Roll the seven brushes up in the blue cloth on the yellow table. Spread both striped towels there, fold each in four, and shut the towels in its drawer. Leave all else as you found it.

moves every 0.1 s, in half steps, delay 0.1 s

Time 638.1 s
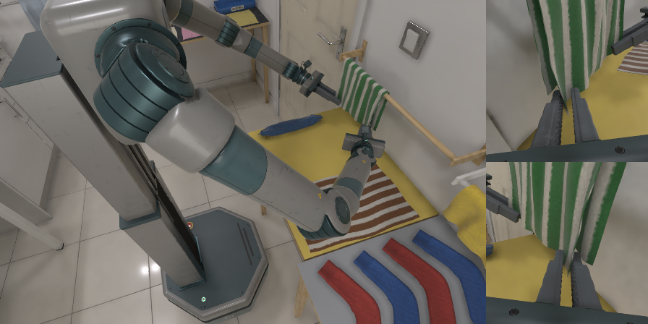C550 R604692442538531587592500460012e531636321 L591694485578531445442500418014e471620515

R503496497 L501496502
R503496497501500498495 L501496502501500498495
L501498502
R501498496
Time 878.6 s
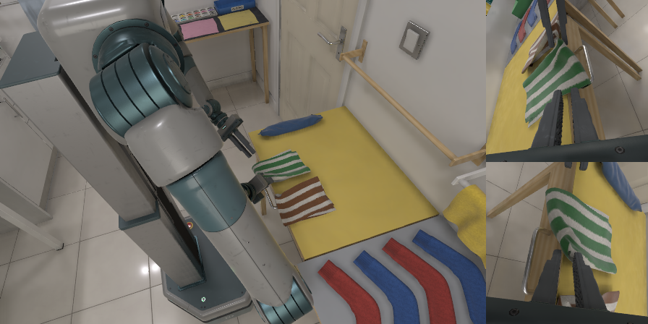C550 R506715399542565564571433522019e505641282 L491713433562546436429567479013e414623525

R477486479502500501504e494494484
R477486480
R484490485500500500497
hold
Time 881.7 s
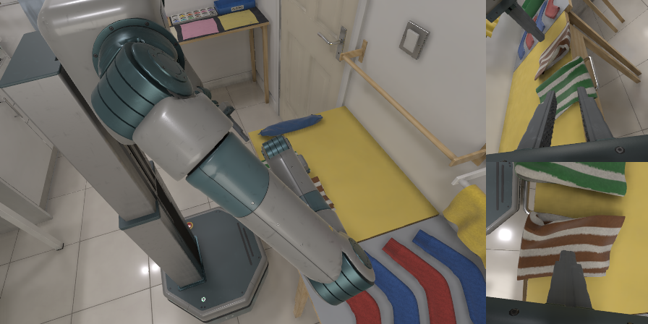C550 R529703377525596508592473527000e531626289 L484698435562546437429567479033e400613529

hold
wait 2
R495508496
R490520493
R484534491
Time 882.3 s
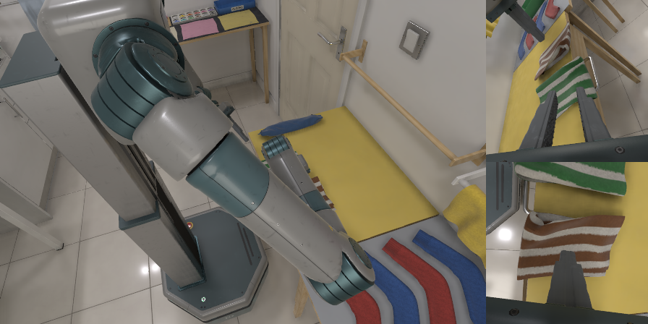C550 R529703377526596508592473527000e531626289 L484698435562546437429567479030e400613529

R481542488499500502500
R479546487
R479548487
R484546491
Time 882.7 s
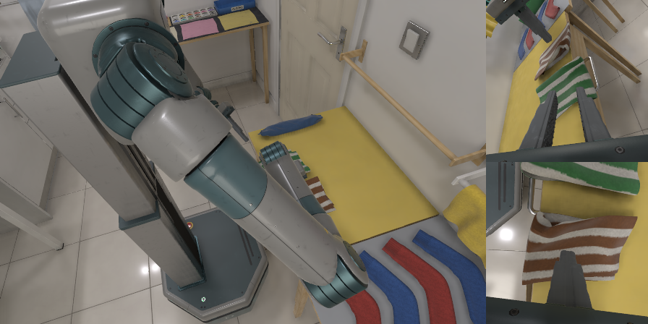C550 R527709375525597508593474527000e529629289 L484698435562546437429567479030e400613529

R490540493
R493526496500498500500
hold
hold
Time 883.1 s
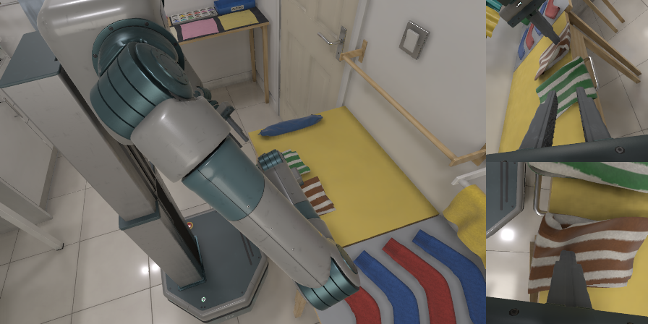C550 R525715374525597507593474527000e526631288 L484698435562546437429567479030e400613529

R498502499500500500500
hold
hold
hold
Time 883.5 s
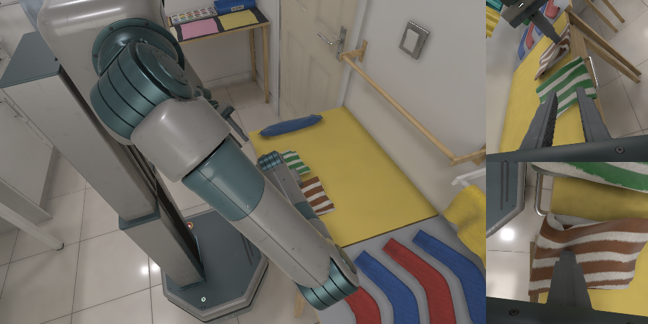C550 R524716374524597507593474528000e526631289 L484698435562546437429567479030e400613529

hold
R499502498
hold
R499504498
R499504498
R499504498
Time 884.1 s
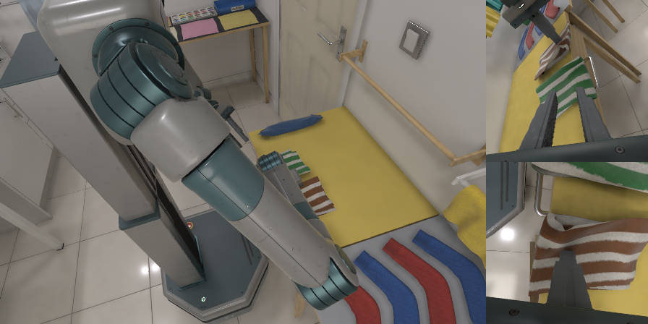C550 R524717374524597507593474528000e525631289 L484698435562546437429567479030e400613529

R496504499
R494504498
R490504497
R489504495
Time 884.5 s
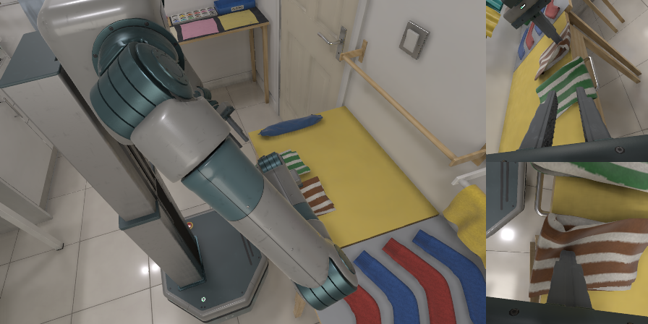C550 R524718374524597507593474528000e525631289 L484698435562546437429567479030e400613529

R489504495
R489504495
R490504497
R489504497
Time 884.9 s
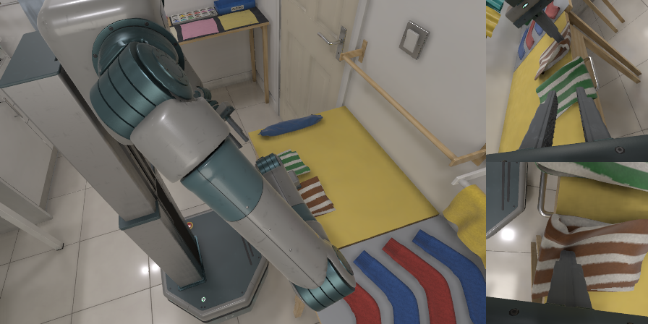C550 R523718373525597507593474528000e524632288 L484698435562546437429567479030e400613529

R489504497
R489506497
R489504495
R489504495
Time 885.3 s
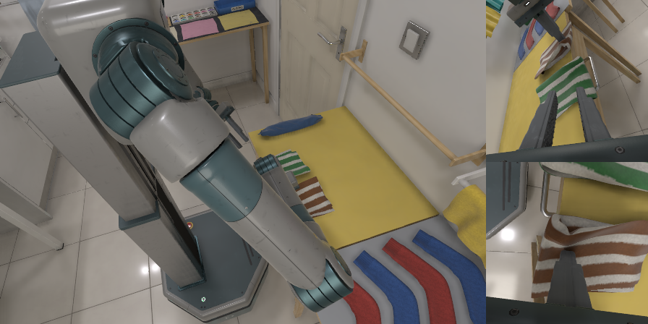C550 R521719373525597507593474528000e523633288 L484698435562546437429567479030e400613529

R489504495
R493504496
hold
hold
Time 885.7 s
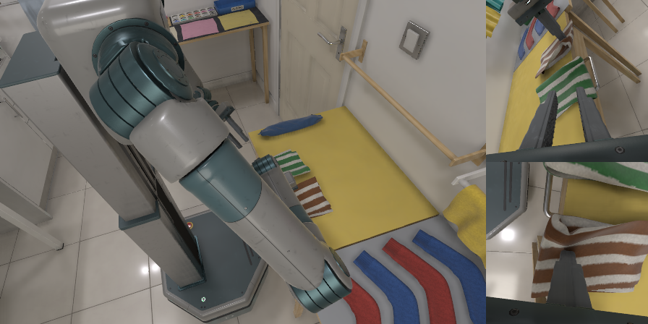C550 R520719373525597507593474528000e523633288 L484698435562546437429567479030e400613529

R499490498
R497480497
R495466496
R491454495
R487448494
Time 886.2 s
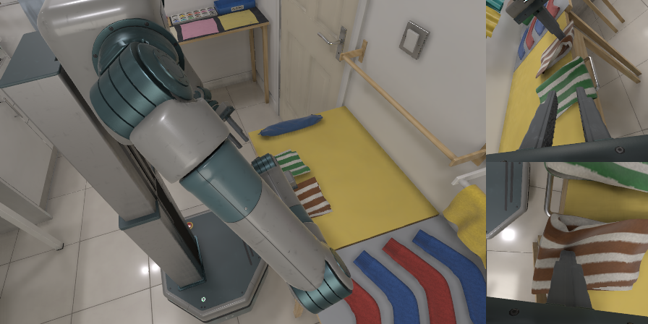C550 R520717373524597507593474528000e523632287 L484698435562546437429567479030e400613529

R483446493
R483452493
R485460493
R491472495
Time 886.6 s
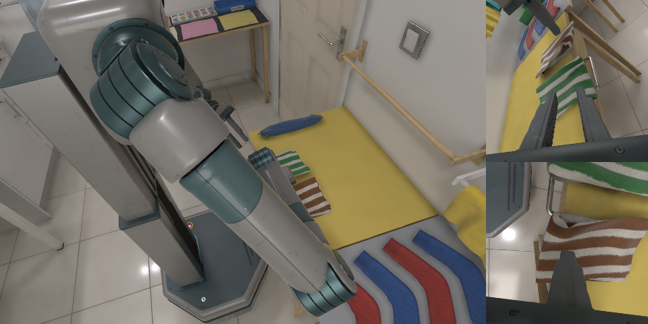C550 R518709372525597507593474528000e524631286 L484698435562546437429567479030e400613529

hold
hold
R498498499
hold
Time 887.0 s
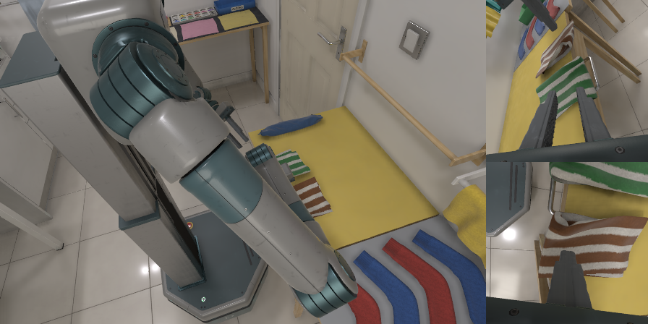C550 R517705371524597507593474528000e524631286 L484698435562546437429567479030e400613529

hold
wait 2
B495500500
B487500500
B477500500
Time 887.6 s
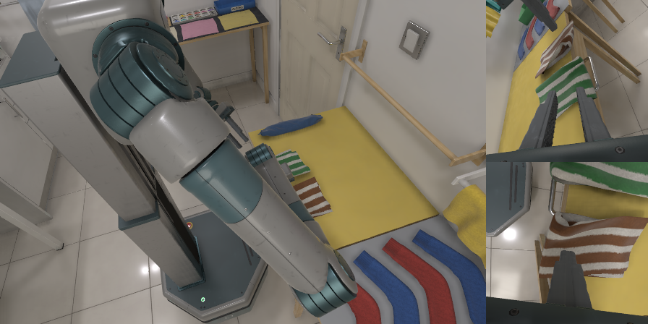C550 R516706371524597507593475528000e524631286 L484698435562546436429567479030e400613529

B468500500
B459500500
B451500500
B445500499
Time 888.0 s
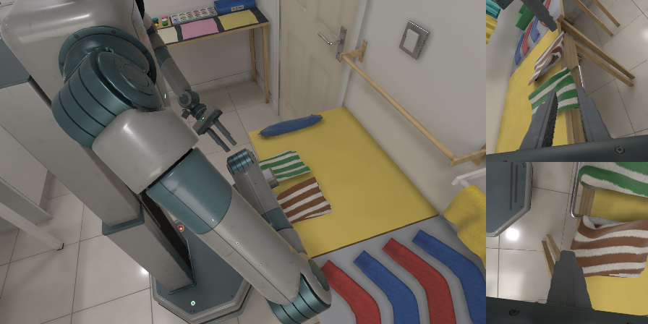C550 R502705367524597507593475528000e512631282 L469698430562546436429567479030e388613525

B439500499
B434500500
B430500500
B428500499
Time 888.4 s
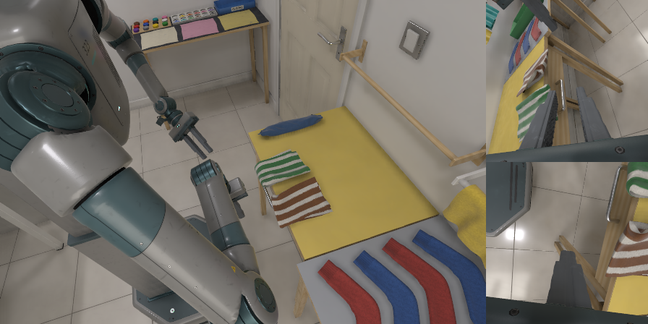C550 R477705359524597507593475528000e488631275 L445698423562546436429567479030e364613518

B427500499
B428500500
B430500500
B433500500
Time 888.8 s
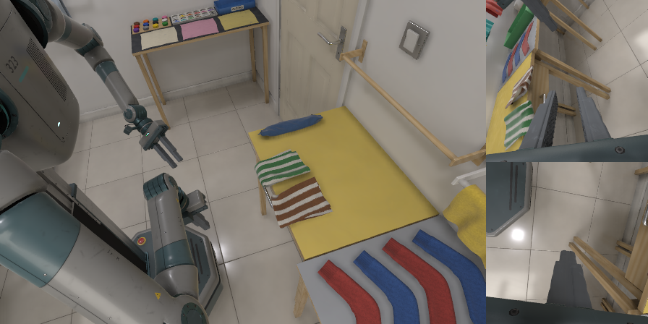C550 R448705350525597507593474528000e459631266 L416698414562546436429567479030e336613509

B436500499
B442500499
B449500500
B456500500
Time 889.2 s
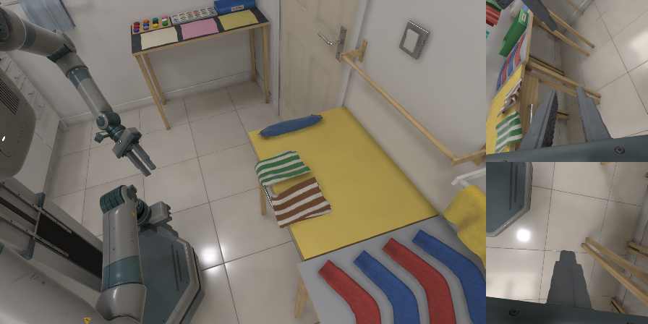C550 R424705342525597507593474527000e433631258 L391698406562546436429567479030e311613501

B464500500
B473500500
B483500500
hold
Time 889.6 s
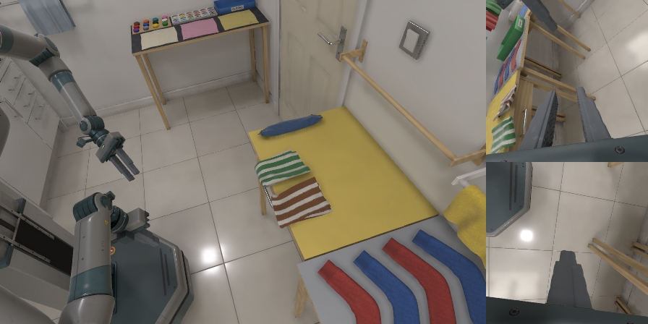C550 R410705338525597507593474527000e419631253 L378698402562546436429567479030e296613496

L502500501500500500500
hold
hold
hold
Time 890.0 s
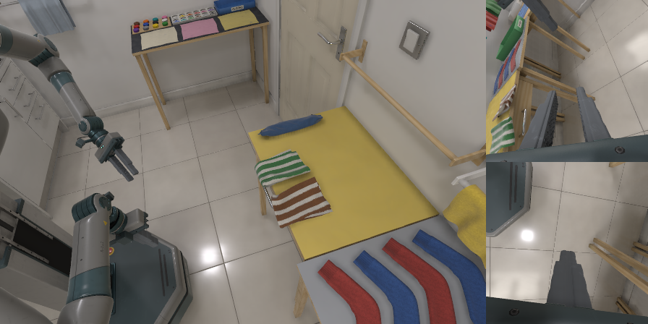C550 R410705338524597507593475527000e417631252 L378698402562546436429567479030e294613496

hold
L497498497
hold
hold
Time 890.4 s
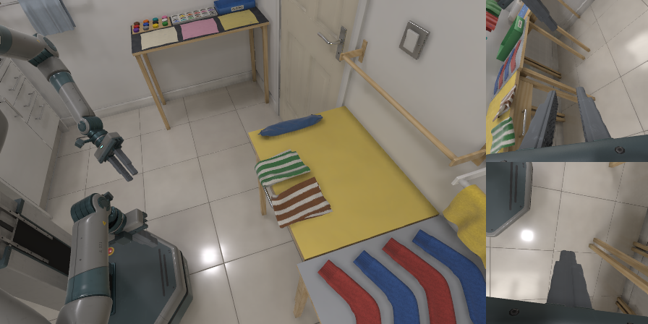C550 R410705338525597507593474527000e417631252 L377698402562546436429567479030e294613496

hold
R499502498 L498502499
R497510497e500512500 L496510499e500512500
R497522497e500524500 L496522499e500524500
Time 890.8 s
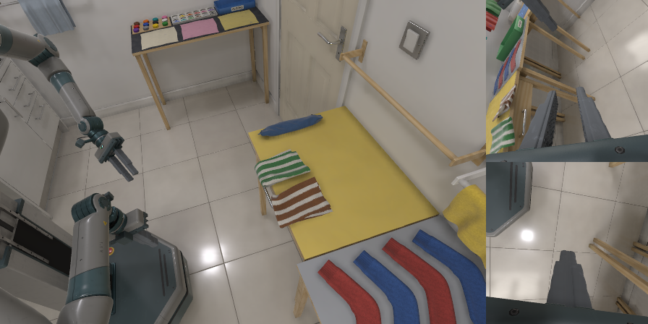C550 R410705338525597507593474527000e417631252 L377698402562546436429567479030e294613496

R498536499e502538501 L499534498e498538499
R500546500e502548501 L499546498e500548500
R500556500e500556500 L499556498e504556499
R498566499e498560501 L499568498e509562498
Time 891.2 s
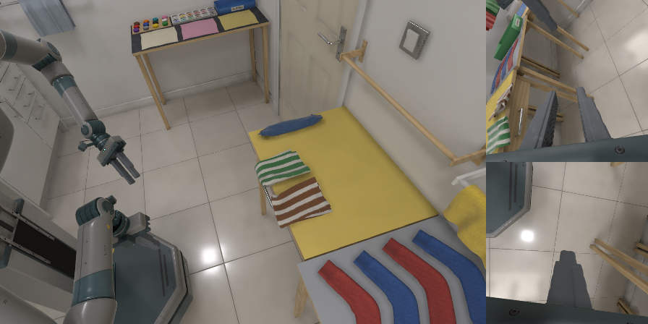C550 R410711338524597507593474527000e417635252 L377704402562546436429567479030e294618496

R499568498e496560501 L498568499e509562498
R499564498e498558499 L500564500e506560500
R499560498e500558500 L498558499e502558501
R498558499e500558500 L499556498e502558501
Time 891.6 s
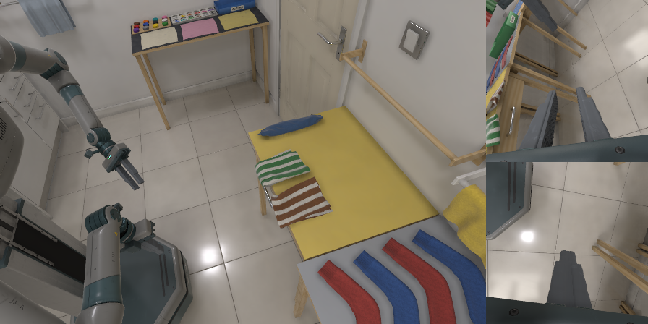C550 R410722338525597507593474527000e416645252 L377714402562546436429567479030e295627496

R498554499e502558501 L499554498e500556500
R498556499e500558500 L498556499e500558500
R498554499e502558501 L498554499e500558500
R499556498e502558501 L498556499e500558500
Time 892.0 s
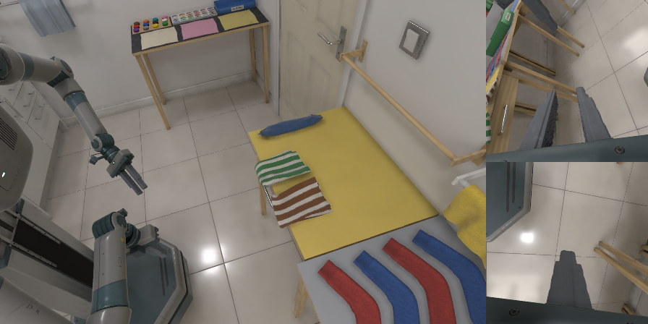C550 R410731338525597507593474527000e416654252 L377723402562546436429567479030e295636496

R499558498e500558500 L499558498e502560501
R501558498e500558500 L499558498e500560500
R500558500e500558500 L501558498e502560501
R500556500e502558501 L500556500e500558500
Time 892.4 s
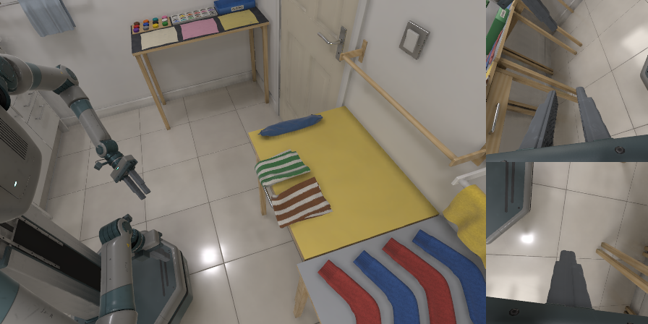C550 R410740338525597507593474527000e416663252 L377732402562546436429567479030e295646496

R498556499e500558500 L500556500e500558500
R498556499e500558500 L498556499e500558500
R499558498e500558500 L498556499e500558500
R499556498e500558500 L498556499e500558500
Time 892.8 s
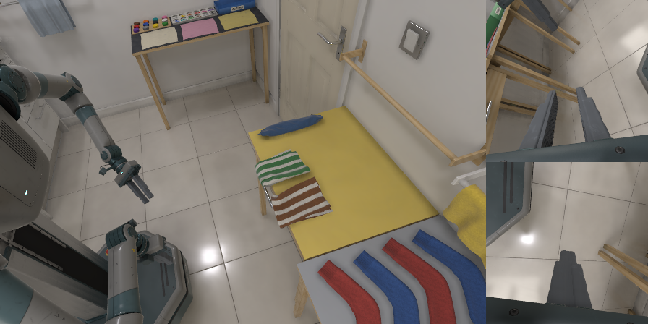C550 R410749338524597507593474527000e416672252 L377741402562546436429567479030e295655496

R499558498e500558500 L499558498e500560500
R500556500e502558501 L499558498e500560500
R500558500e502558501 L499558498e500560500
R500556500e502558501 L500556500e500558500
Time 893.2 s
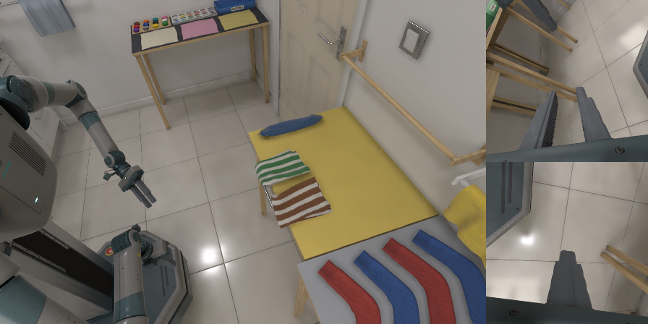C550 R410758338525597507593474527000e416681252 L377750402562546436429567479030e295664496

R498556499e500558500 L500556500e500558500
R498552499e500556500 L498552499e498556501
R498544499e502554501 L498544499e493552502
R499534498e504544499 L499534498e491542502
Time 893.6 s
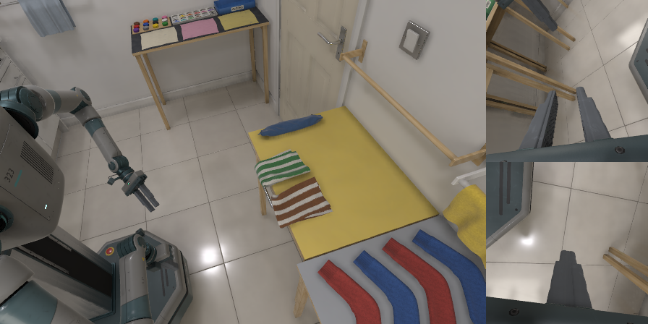C550 R410767338524597507593474527000e416690252 L377759402562546436429567479030e295673496

R501522498e504530499 Le494528500
L501510498
hold
hold
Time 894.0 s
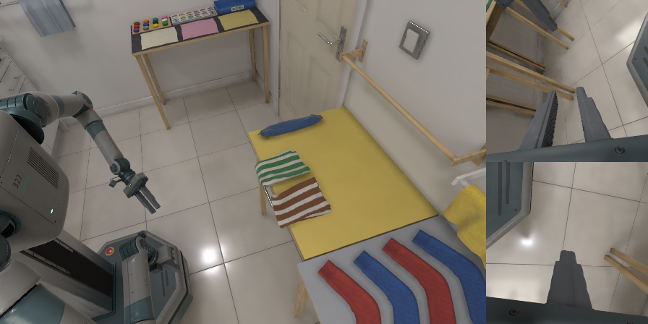C550 R410770338525597507593474527000e417696252 L377762402562546436429567479030e294678496

hold
R498500499
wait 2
R507490504502500494500
R518478510503500488500
R528468517505500483500
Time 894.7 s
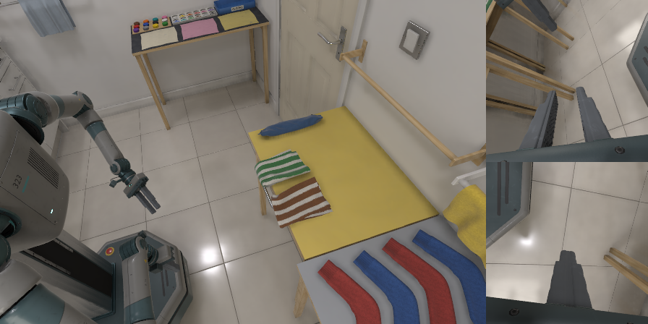C550 R410770338526596507592473527000e417696252 L377763402562546436429567479030e294678496

R536462521506500479500
R542458527507500475500
R547456531509500471500
R552452536510500467500
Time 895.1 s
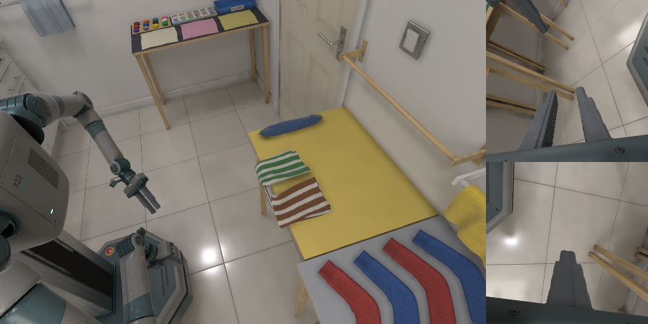C550 R416764342536593511589462526000e418696254 L377763402562546436429567479030e294678496

R555450539510500465514
R560450545511500464507
R565448548511500462496e516504538
R570448554512500460500
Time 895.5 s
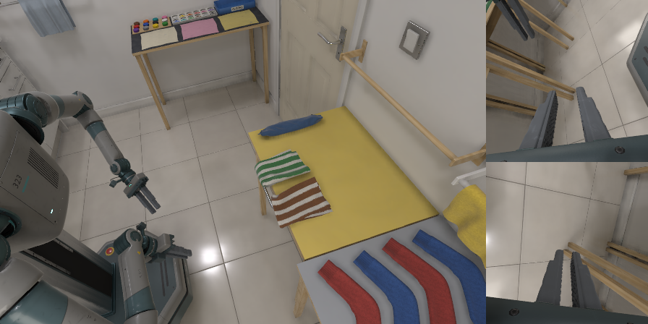C550 R424757348552584516581446524004e418697258 L377763402562546436429567479030e294678496

R572448559512500458508
R576450560512500458500
R579450563513500456506
R583452564514500454500e516502551
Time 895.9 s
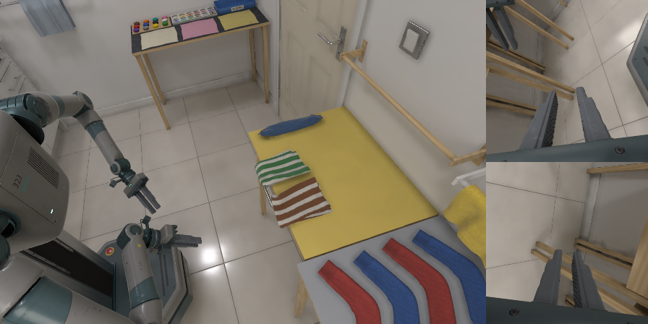C550 R436749358569570521567428520023e421698264 L377763402562546436429567479030e294678496

R583454566514500454506e518502553
R585458567514500454500e520500554
R586460567514498454506e518500553
R589464566514498454500e515500555
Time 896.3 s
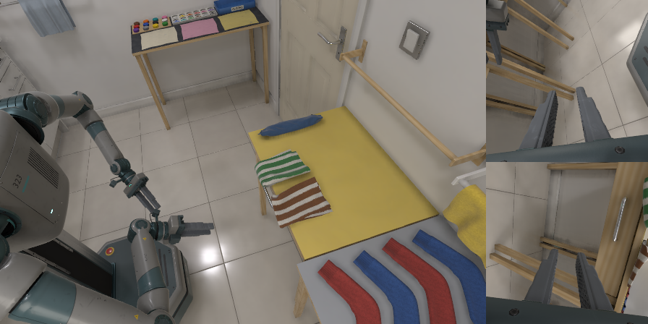C550 R449742368584549525547413514035e423698272 L377763402562546436429567479030e294678496

R589466566513498456505e513500554
R588470563511500462500e515496556
R589474560509500469505e517492555
R585480557506500481500e523486550
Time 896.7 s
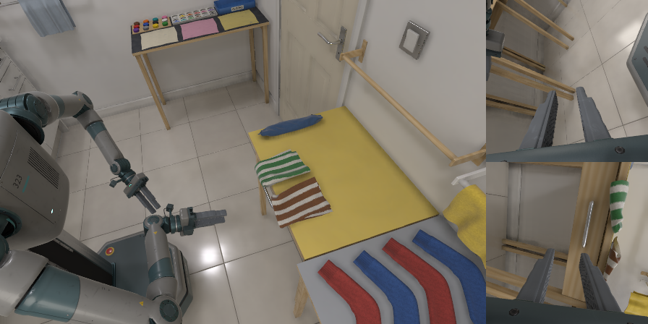C550 R463738379592527527526404508045e426698281 L377763402562546436429567479030e294678496

R583484550e525482543
R558488536e520484531
R534492518
hold
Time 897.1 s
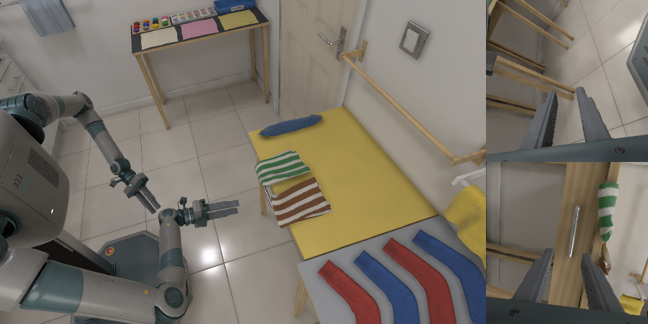C550 R475735386594521528520402506044e429696288 L377763402562546436429567479030e294678496

hold
hold
hold
R522498511
R545498524
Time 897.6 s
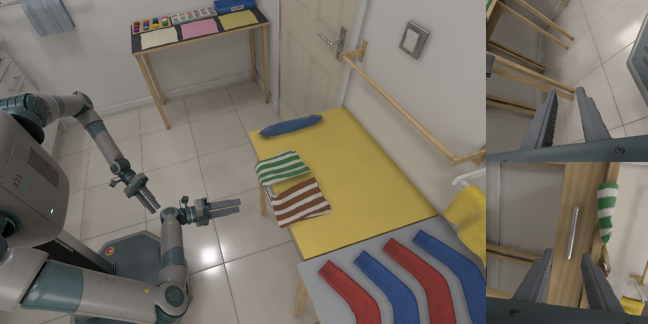C550 R476735387594521528520402506044e430696289 L377763402562546436429567479030e294678496

R566498532
R569500533e519482535
R566502530e519480533
R562502525
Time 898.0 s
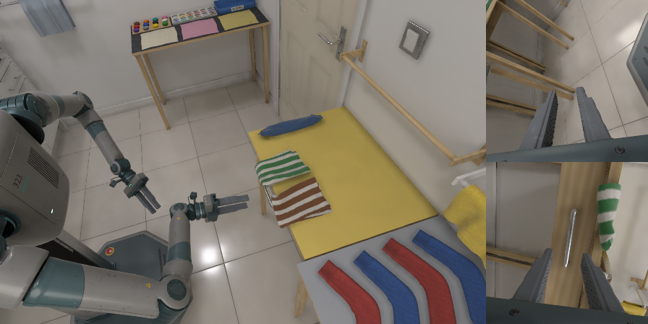C550 R487735393594521528520402506044e432693294 L377763402562546436429567479030e294678496

R555504518
R548504514
R533504510
hold
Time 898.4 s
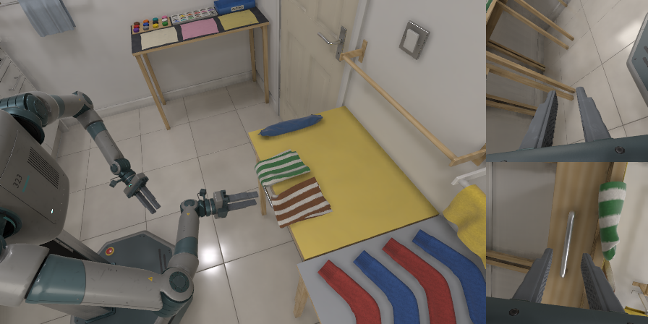C550 R494736395594521528520402506044e433692297 L377763402562546436429567479030e294678496

hold
hold
hold
R510500503
R521502506
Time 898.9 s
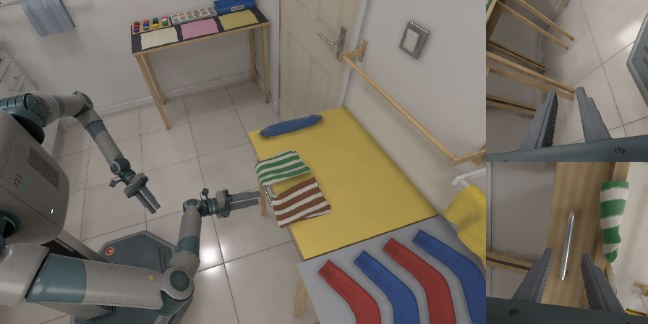C550 R496737396594521528520402506044e434691298 L377763402562546436429567479030e294678496

R536506511
R546508514
R552510515e510488530
R554510516
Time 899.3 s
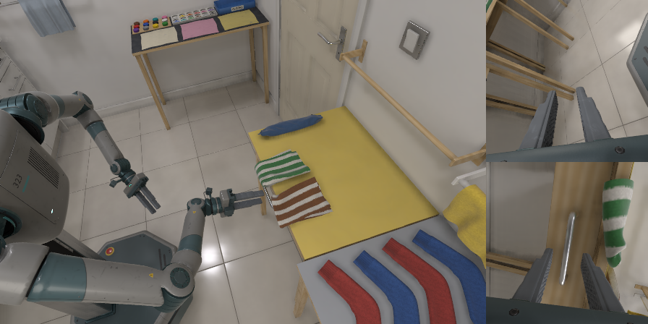C550 R500738397594521528520402506044e434691300 L377763402562546436429567479030e294678496

R550510513
R541508510
R527504506
hold
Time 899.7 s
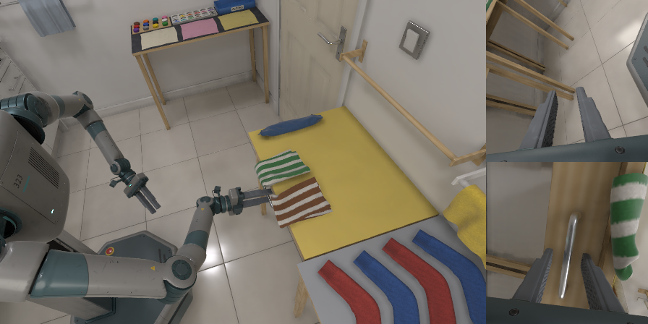C550 R508740400594521528520402506044e435689305 L377763402562546436429567479030e294678496

hold
R501498498500500500460
R499498498500500500460
R498498499500500500470
